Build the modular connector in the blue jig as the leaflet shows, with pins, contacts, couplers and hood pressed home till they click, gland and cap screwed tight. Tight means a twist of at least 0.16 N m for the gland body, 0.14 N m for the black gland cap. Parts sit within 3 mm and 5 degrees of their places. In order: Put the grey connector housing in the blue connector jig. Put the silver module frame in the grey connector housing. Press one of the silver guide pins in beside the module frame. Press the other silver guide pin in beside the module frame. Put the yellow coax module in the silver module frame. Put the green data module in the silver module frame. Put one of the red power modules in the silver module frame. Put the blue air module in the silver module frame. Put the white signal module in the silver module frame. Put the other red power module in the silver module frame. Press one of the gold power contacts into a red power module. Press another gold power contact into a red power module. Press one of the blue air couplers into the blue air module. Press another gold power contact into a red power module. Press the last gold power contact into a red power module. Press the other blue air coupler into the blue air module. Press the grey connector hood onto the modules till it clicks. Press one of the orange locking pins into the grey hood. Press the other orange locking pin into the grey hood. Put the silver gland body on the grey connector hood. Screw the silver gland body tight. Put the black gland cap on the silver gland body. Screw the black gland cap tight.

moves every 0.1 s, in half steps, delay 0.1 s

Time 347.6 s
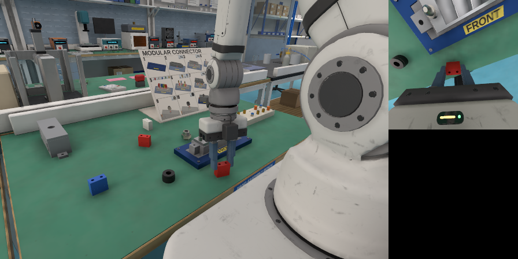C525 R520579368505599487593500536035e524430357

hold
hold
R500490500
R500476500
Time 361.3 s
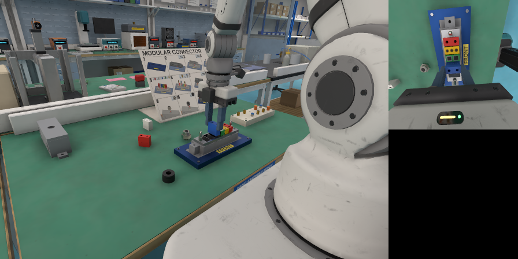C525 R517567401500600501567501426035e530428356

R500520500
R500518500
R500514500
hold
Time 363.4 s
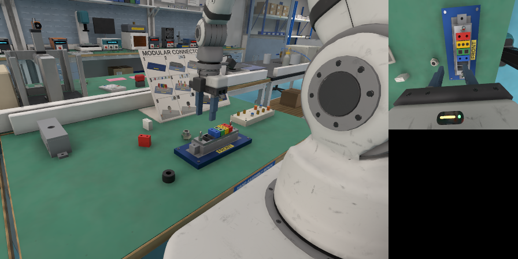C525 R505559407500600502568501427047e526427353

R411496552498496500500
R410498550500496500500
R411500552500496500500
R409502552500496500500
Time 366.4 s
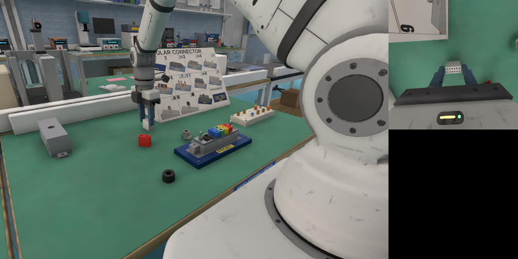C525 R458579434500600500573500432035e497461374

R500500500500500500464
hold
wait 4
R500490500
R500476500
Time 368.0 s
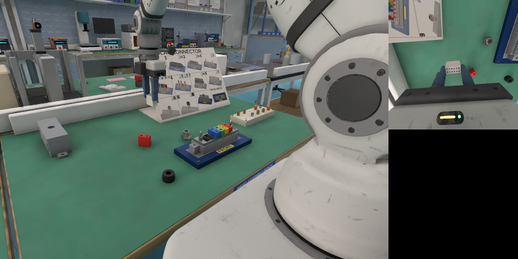C525 R468553427499600501572501431034e508440362

R588496442498504498500
R588498442498504498500
R588498442500504500500
R588498442500504500500
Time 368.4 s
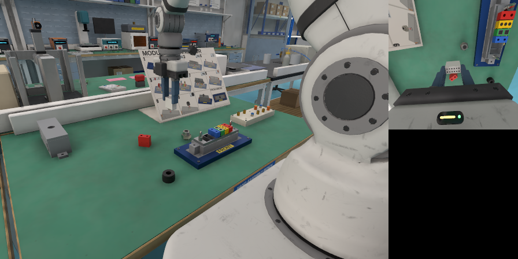C525 R486552416499600501570501429034e518430355

R586500443500504500500
R584502443500504498500
R581506446500504498500
R575512449498504500500
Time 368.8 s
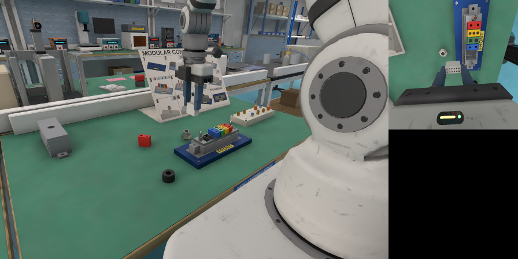C525 R504553404499600501568501427034e527423347

R559526461498504500500
R543538472
R523540485
R509532494
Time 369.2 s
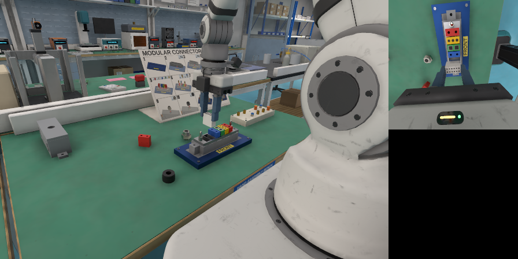C525 R513560397499600500567501425034e530423348

R502518500
hold
hold
hold
hold
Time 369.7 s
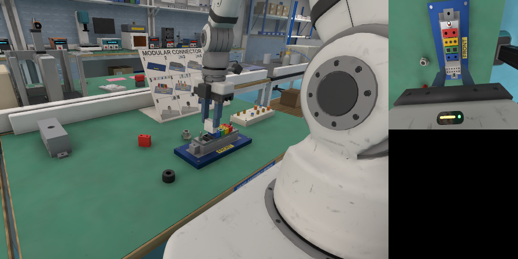C525 R513562397499600500567501425034e529425350

R498504500
R498512498
R498518500
R500520500
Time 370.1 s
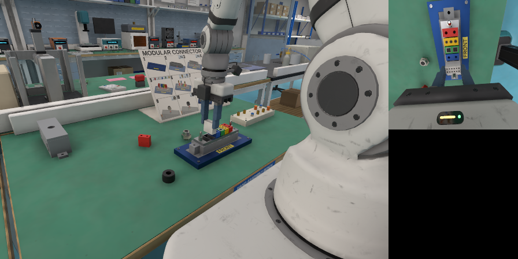C525 R513565397499600500567501426034e528426352

R500522500502500500500
R500522500
R500522498
R500520500
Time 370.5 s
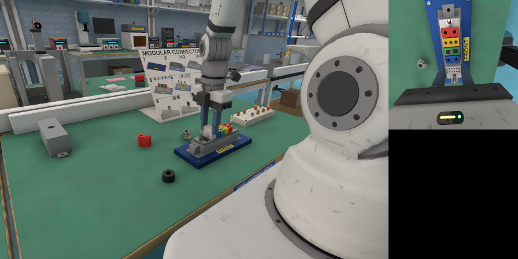C525 R513569397500600501567501425034e527428355

R500518500
R500514500
R500508500
hold
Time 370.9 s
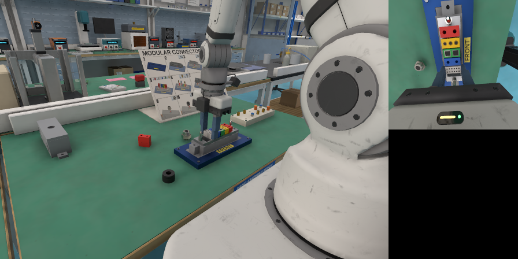C525 R513572397500600501567501425034e526430358

hold
R500500500500500500510
R500500500500500500509
hold
hold
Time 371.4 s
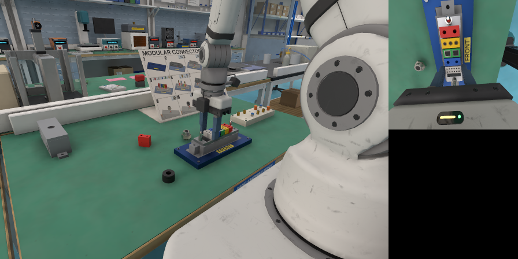C525 R513572397500600501567501425043e526430358

R500494500
R500484500
R500472500
R500464500
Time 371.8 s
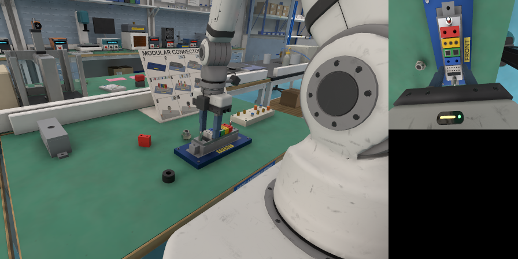C525 R513569397500600501567501425043e527428355

R486456501500494500500
R458450503500484500500
R426456506500472500503
R404474508500464500500
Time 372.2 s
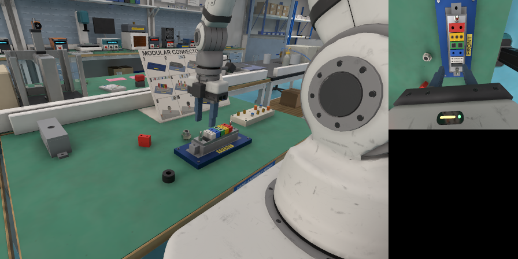C525 R505559398500600501574501433043e525424349

R392490511500458500500
R388498510498456500500
R389502509498456500500
R393504508500458500500
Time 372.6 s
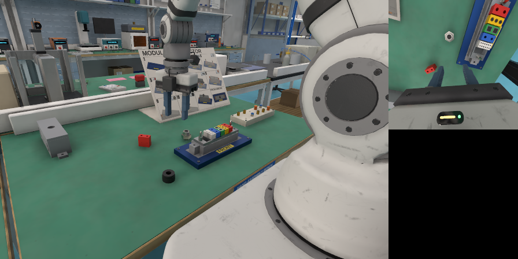C525 R482558400500600501591500459046e514428350

R402512509500462500500
R409522507500466500500
R434538506500474500500
R466554503500486502500
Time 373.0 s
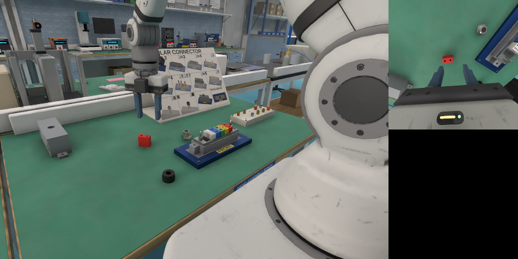C525 R464563402501600501598499482046e503435353

R490558500500494502500
R500548500
R500530500
hold
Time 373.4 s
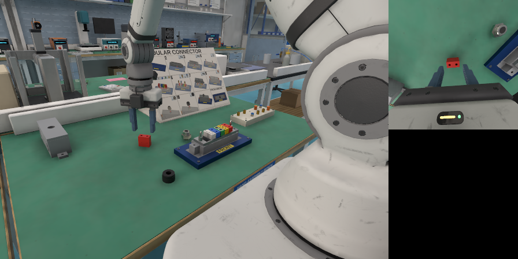C525 R462573402500600501599500485046e499441357

hold
hold
hold
R500506500
R500512498
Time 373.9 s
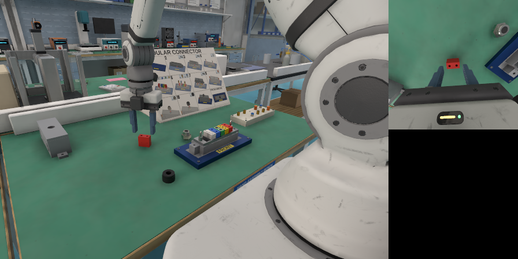C525 R462573402500600501599500485046e499441357

R500522498
R500526500
R500524500
R500516500
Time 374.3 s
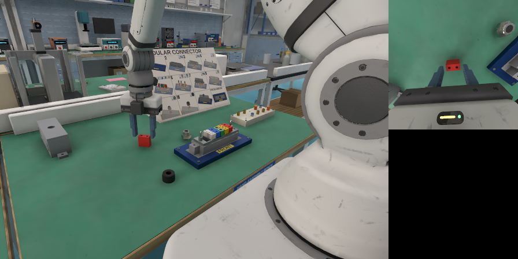C525 R462577402500600501599500485046e497444359

R500508500
hold
R500500500
R500498500498500500460
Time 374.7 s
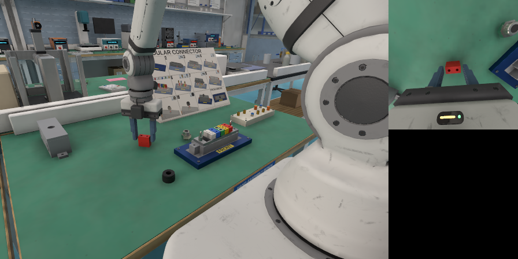C525 R462579402500600501599500485046e497445360

R500498500498500500460
R500500500500500500460
R500500500500500500460
hold
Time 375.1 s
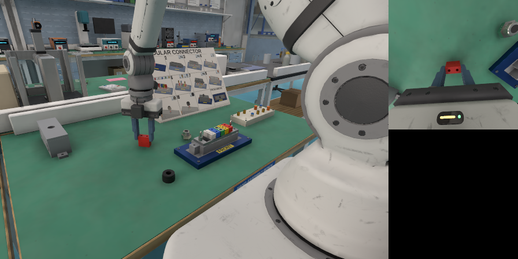C525 R462579402500600500599500485035e497445360

hold
hold
hold
R500490498
R500476498
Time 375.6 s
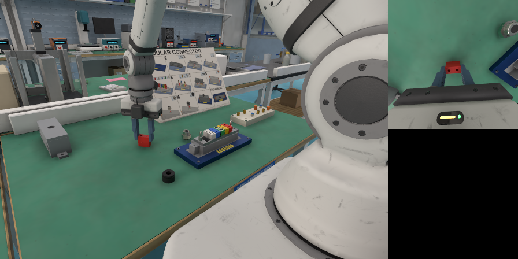C525 R462579402500600500599500485035e497445360

R500450500
R500428500
R502408502
R508402498500504500500
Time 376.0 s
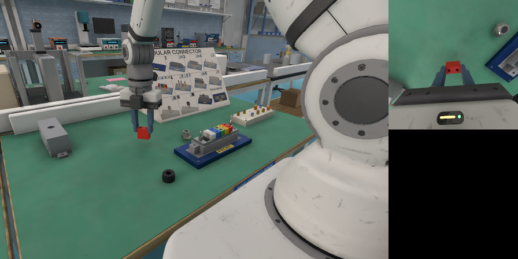C525 R462567402499600500599501485035e502437354

R540420494500518500500
R577448488500532500500
R601474485500540500500
R605486484500544500500
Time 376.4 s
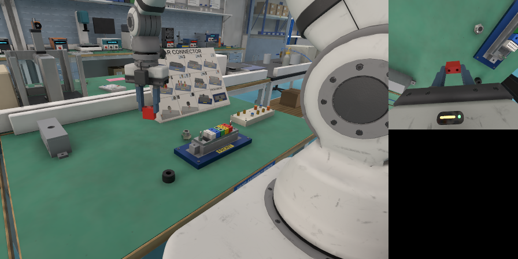C525 R473553400499600500595501470035e513427347

R605496482500544498500
R605500484500544498500
R601506485500542500500
R593512484500540500500
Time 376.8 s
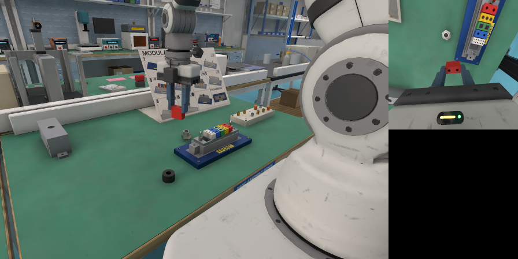C525 R495552397499600501581501441035e524422343

R577526488500532498500
R558538492500524498500
R530540496
R510532498500504500500
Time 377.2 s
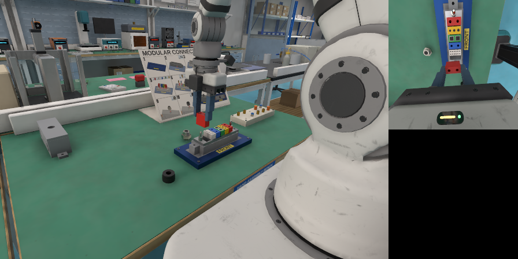C525 R509559394499600500566501425035e528423347

R500518498
hold
R500500500
hold
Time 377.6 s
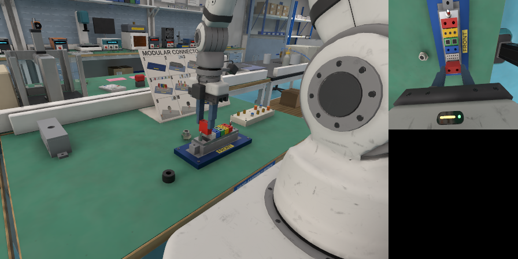C525 R509562394499600501566501425035e527424348

R500500500
R500506500
R500512500
R500518500
R500520500
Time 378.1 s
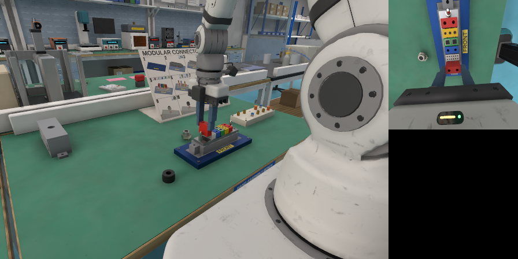C525 R509564394499600500566501425035e527425350

R500522498
R500522498
R500520500
R500520500
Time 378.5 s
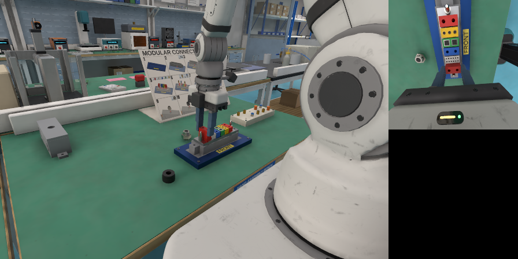C525 R509569394499600501566501425035e525427354

R500518500
R500514500
R500508500
hold
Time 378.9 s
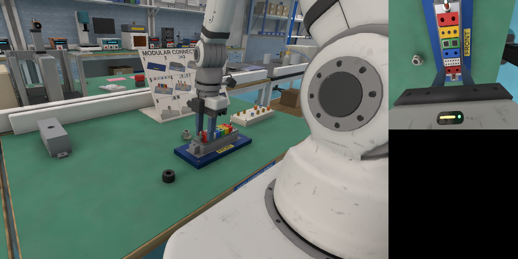C525 R509572394499600500566501425035e524429356

hold
R500500500500500500510
R500500500500500500509
hold
R500500500
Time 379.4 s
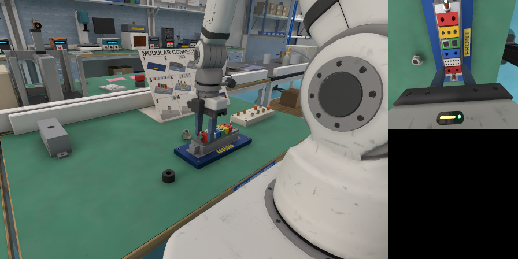C525 R509572394499600500566501425045e524429356

R500496500
R500486500
R500474500
R500466500
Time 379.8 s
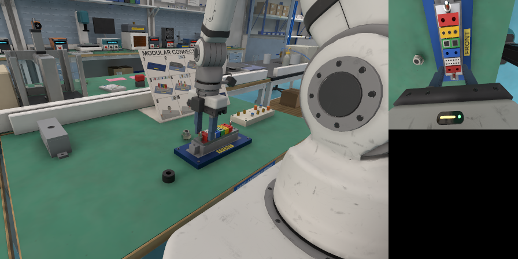C525 R509569394499600500566501425044e525428354

R504458509
R514450526
R529454549500500500477
R542468573
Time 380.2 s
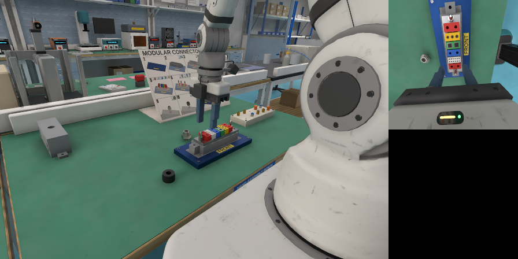C525 R512560399499600501566501425044e529424349

R549486588
R552496593
R552500593
R552498593
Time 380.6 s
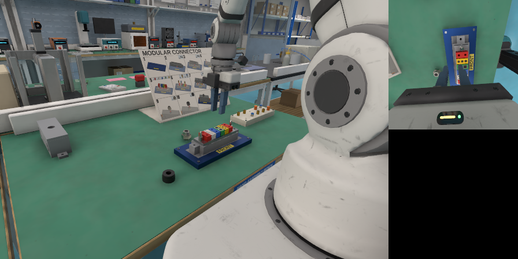C525 R524558420499600500566501425021e535429358

R552500591
R552500591
R552500591
R552500593
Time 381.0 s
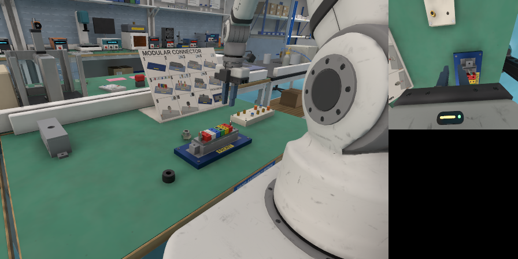C525 R534557437499600500566501425021e540436368

R550502592
R549506588
R546512580
R542520573502500498500
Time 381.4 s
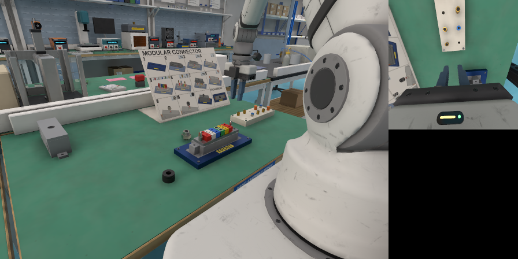C525 R546559456499600500566501425021e545447379

R532536555
R516552529
R504554509
R500542500
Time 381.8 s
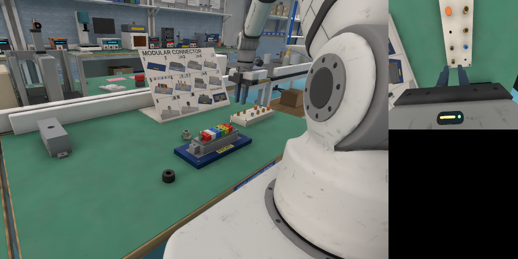C525 R549568462500600500566500425021e547456386

R500526498
R500512498
hold
hold
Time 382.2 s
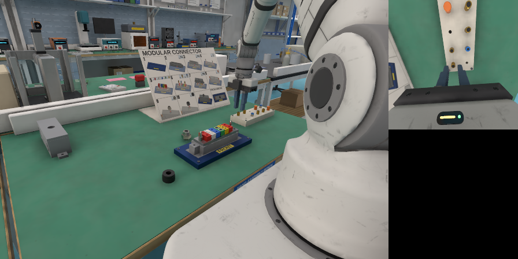C525 R549571462500600501566500425021e547458387

hold
R500504500
R500512500
R500522500
R500528500
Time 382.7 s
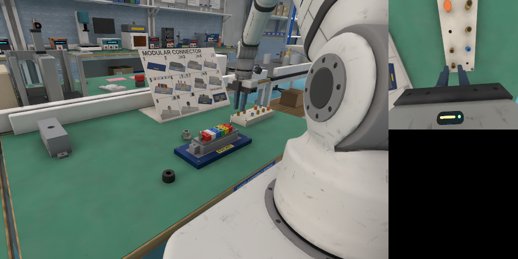C525 R549574462500600501566500425021e547459388

R500524500
R500516500
R500508500
hold
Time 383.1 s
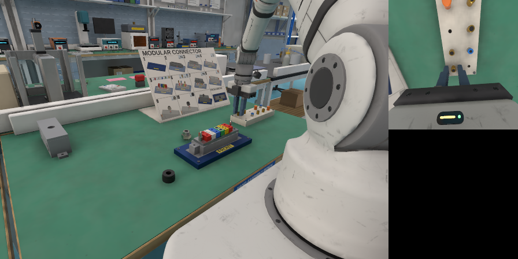C525 R549578462500600501566500425021e547461389

hold
R500500500500500500479
hold
hold
hold
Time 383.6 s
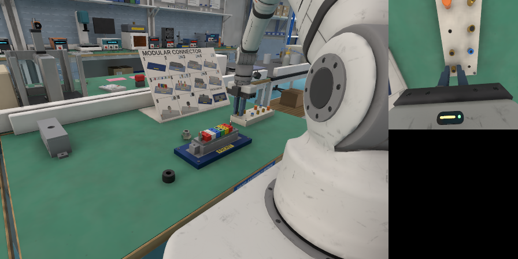C525 R549578462500600501566500425011e547462389

hold
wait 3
R500490498
R500478498
R500468500
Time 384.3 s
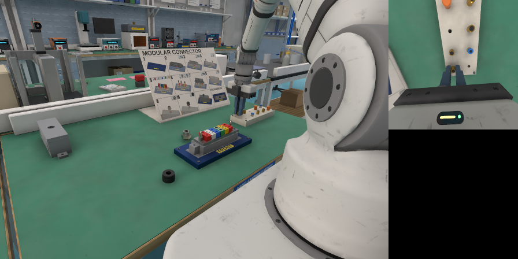C525 R549576462500600501566500425010e547460388

R500462500
R500442500
R499426496
R490416482500502500500
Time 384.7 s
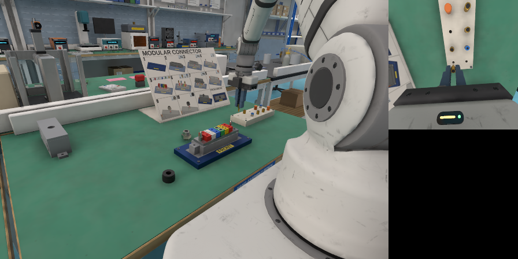C525 R549565462500600501566501425010e547454384

R479424459
R465448434498504500500
R455474413498506500500
R449490404498508500500
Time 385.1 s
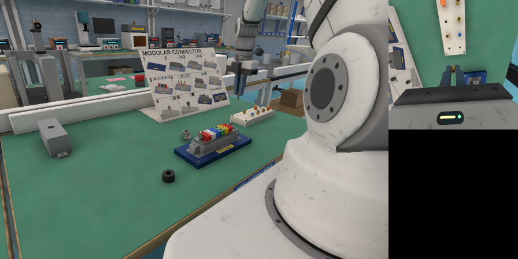C525 R542554450500600501564500423010e544441374

R448494401500508500500
R450498400500508500500
R451500402498506500500
R449500404498506500500
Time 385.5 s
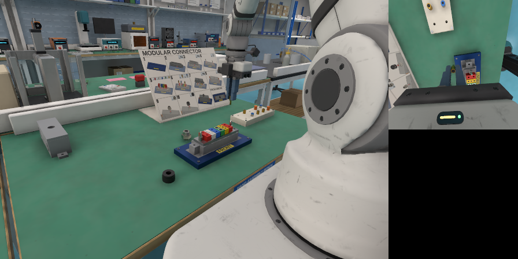C525 R531553429500600501560501420010e538431362

R449498404500506500500
R449498403500508500500
R451500404
R452504408498506502500
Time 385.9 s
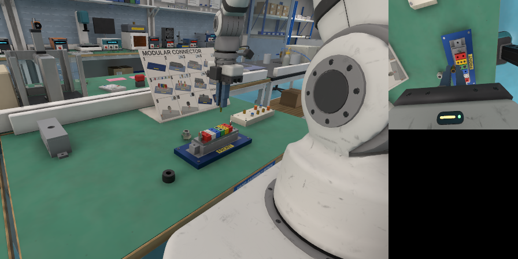C525 R520553410501600501556501417010e534424350

R455510413498506502500
R462522426500506500500
R471534441500504500500
R483536467
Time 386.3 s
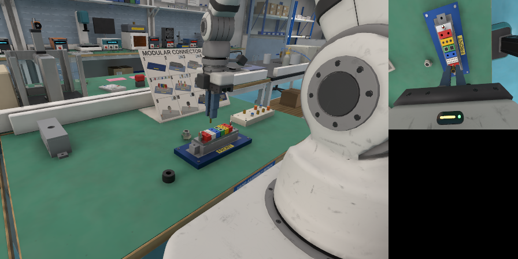C525 R512558394500600501553501415010e529422345

R493532487
R500520498
hold
hold
